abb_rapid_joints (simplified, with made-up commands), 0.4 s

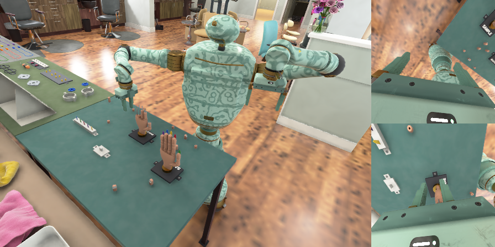R joints 97 95 -89 127 127 -111 0, 326 -423 151, 0 1 -100, -93 37 0, 32. L joints 138 49 -102 112 164 -122 104, 390 222 343, 0 1 -100, 0 -100 -1, 110. Torso joints 332. Base. Camera 1187 72 749, -80 -16 -58, -25 97 7
T_ROB_R: MoveAbsJ [97.2,94.8,-88.6,127.4,127.2,-110.7,0.4], v10, fine, tool0;
T_ROB_R: g_MoveTo 32.1;
T_ROB_L: MoveAbsJ [138.5,49.5,-102.3,112.4,163.9,-122.0,104.3], v10, fine, tool0;
T_ROB_L: g_MoveTo 110.0;
Set_torso [332.4];
Set_base [0.0,0.0,0.0];

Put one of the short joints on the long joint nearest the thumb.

T_ROB_R: MoveAbsJ [100.7,106.2,-98.3,116.1,119.6,-104.2,-24.8], v300, fine, tool0;
T_ROB_L: MoveAbsJ [138.6,49.4,-102.4,112.3,164.0,-122.1,104.4], v10, fine, tool0;
